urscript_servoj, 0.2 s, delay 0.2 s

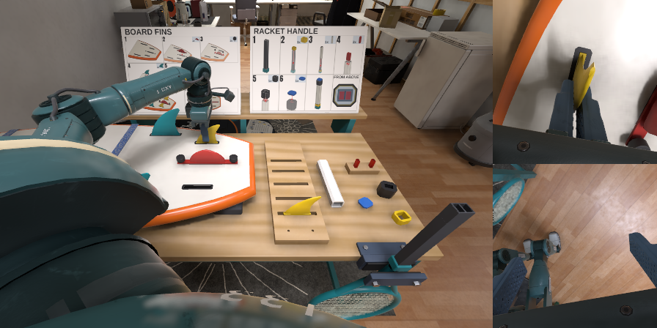R joints -21 124 28 91 122 -92 16, 422 -418 326, 0 0 -100, 0 -100 0, 110. L joints 56 70 -53 78 -102 92 133, 456 516 95, 0 1 -100, -77 -63 -1, 5. Torso joints 374. Base. Head 39 43. Camera 91 50 507, 57 46 -68, 63 -78 0
servoj([-0.3642, 2.1668, 0.4822, 1.5810, 2.1243, -1.6087, 0.2720]) # right
rq_move(0) # right
servoj([0.9826, 1.2257, -0.9254, 1.3566, -1.7818, 1.6116, 2.3211]) # left
rq_move(243) # left
set_torso([0.374])
set_base([0.000, 0.000, 0.0000])
set_head([0.6823, 0.7507])

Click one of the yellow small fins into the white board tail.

servoj([-0.3608, 2.1652, 0.4818, 1.5800, 2.1242, -1.6116, 0.2704]) # right
servoj([0.9941, 1.2298, -0.9222, 1.3707, -1.7817, 1.6346, 2.3289]) # left
rq_move(254) # left
